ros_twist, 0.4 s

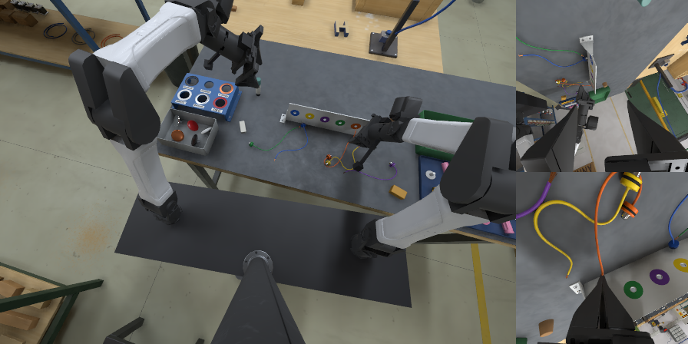R 433 -280 47, 52 20 -83, 33 85 41, 0. L 499 92 239, 20 -77 -60, 96 4 27, 75. Camera 9 9 680, 36 6 -93, 16 -99 0

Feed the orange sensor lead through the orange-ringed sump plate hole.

right_twist: {linear: {x: -0.001, y: 0.009, z: 0.003}, angular: {x: 0.05, y: -0.01, z: 0.03}}
right_gripper: {position: 0.000}
left_twist: {linear: {x: 0.000, y: 0.000, z: 0.000}, angular: {x: 0.00, y: 0.00, z: 0.00}}
left_gripper: {position: 0.075}
